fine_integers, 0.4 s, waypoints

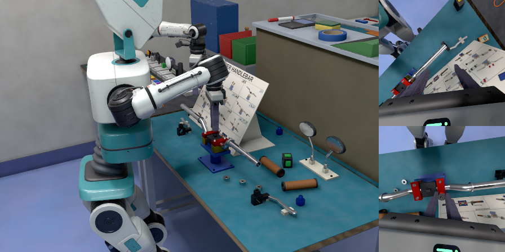R 406 95 148, -1 0 -100, 1 100 0, 24. L 375 302 248, -4 5 -100, 35 93 3, 81. Base. Camera 40 -1574 930, 14 90 -41, 98 -17 -5
40567,9455,14808,-169,-31341,15,2366,37518,30179,24817,-5542,-30418,-653,8106,0,0,0

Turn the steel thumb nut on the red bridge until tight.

40789,9495,14699,-13717,-28282,10,0,37557,30177,24805,-5539,-30416,-650,8106,0,-1,-1
